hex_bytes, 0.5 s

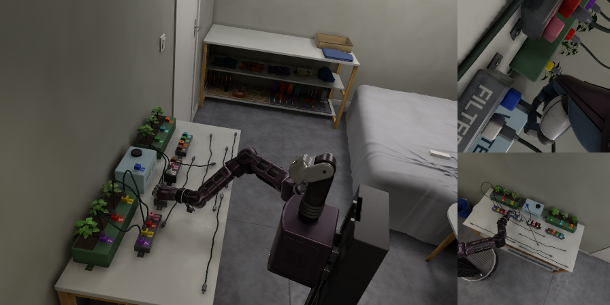R -190 992 1120, -55 16 82, -83 -6 -55, 0, tips 13 28 90, 16 43 91, 5 37 53, -8 36 47, -18 35 43. Base. Camera 1075, 7 57 82, 99 -12 0

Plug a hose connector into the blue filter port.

7658227E9800800800FFF7FD7F38097F981C811800800800800800800800800800800800800
